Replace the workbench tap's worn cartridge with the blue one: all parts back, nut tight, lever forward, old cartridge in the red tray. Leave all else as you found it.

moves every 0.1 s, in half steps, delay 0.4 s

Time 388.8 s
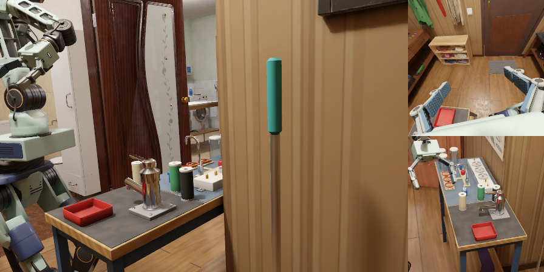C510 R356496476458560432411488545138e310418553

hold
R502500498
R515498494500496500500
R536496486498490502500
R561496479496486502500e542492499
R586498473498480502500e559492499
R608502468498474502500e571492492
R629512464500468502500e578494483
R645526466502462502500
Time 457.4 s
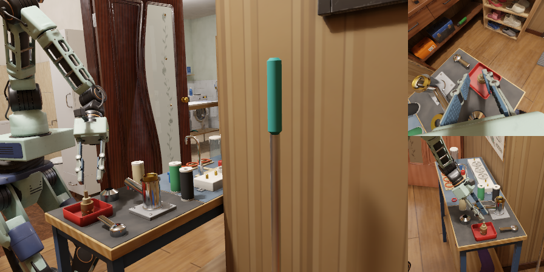C510 R419560468513577438403499478039e359434505

R561494583502480500500e529508511
R561492583502480500500e529510509
R563492582500480498500e533510514
R563494586500480498505e534512516
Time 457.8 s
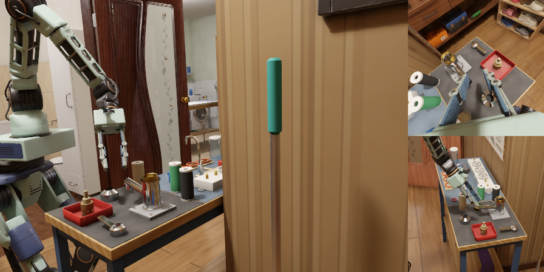C510 R430558484521578441406499465044e363433509

R563492584500480498500e534512518
R563492586500480500503e536514518
R563490586500480498500e538516518
R563498584500478498503
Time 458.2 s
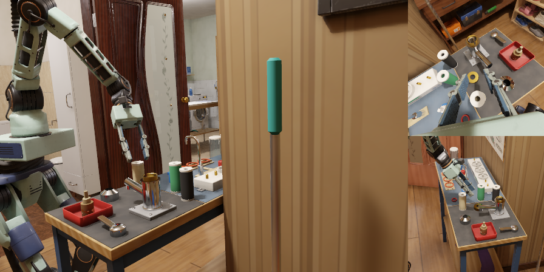C510 R444556502530578446413499451047e370435512

R560506579498478498500
R547526562498478498500
R524548533500482498500
R507548509500488498500
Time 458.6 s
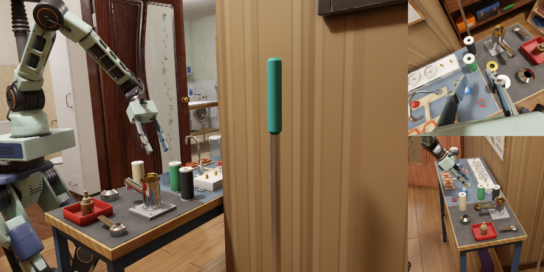C510 R459555523539578451422500437056e381440518

R500526502500494498500
hold
hold
hold
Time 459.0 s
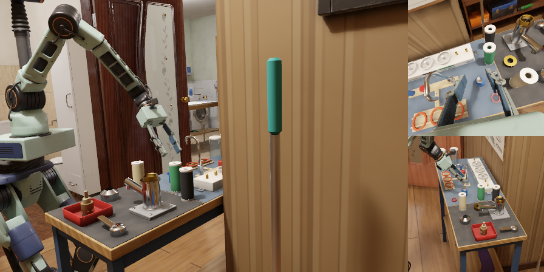C510 R466563532546577456431499427056e389446520

hold
R503524492500500500484e512520487
R506550487500500500477e526538483
R505556489
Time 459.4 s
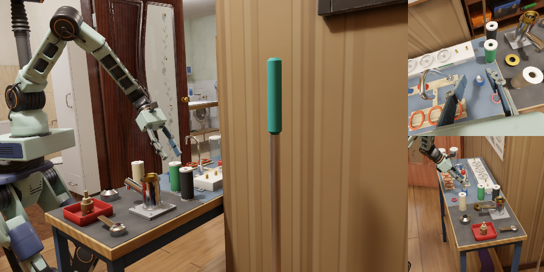C510 R465564532546577456432500427056e389446519

R503544494
R498522498
hold
hold
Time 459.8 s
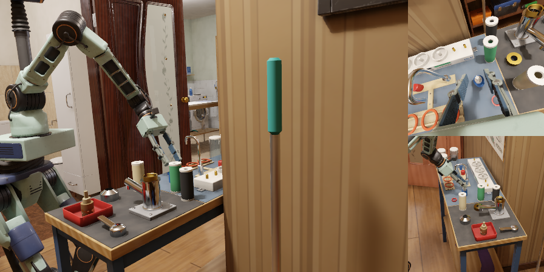C510 R466572530546577456432500427034e394452517

R500500500500500500477
hold
hold
hold
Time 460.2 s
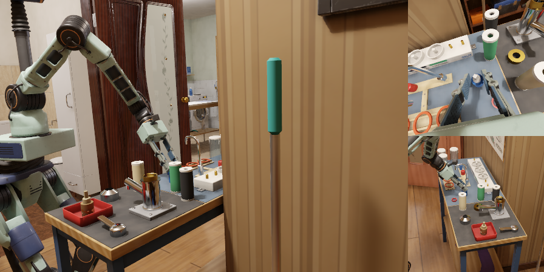C510 R466575530546577456432500427033e395454517

hold
hold
hold
hold
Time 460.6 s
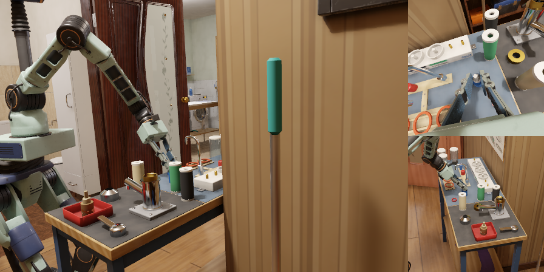C510 R466575530546577456432500427021e395454517

R500472500502504500500
R500442500502508500500
R498418498502516502500e465454510
R497408492502522502500e463456510
R495412469502526502500e459460505
R492424443502528502500e462468498
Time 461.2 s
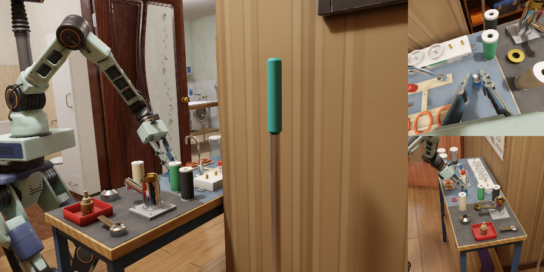C510 R466573530546577456431500428021e394453517

R491448420502528502500e469480486
R488466408500528502500e476490479
R487480402500526500500e480498478
R487484400498524500500e483500476
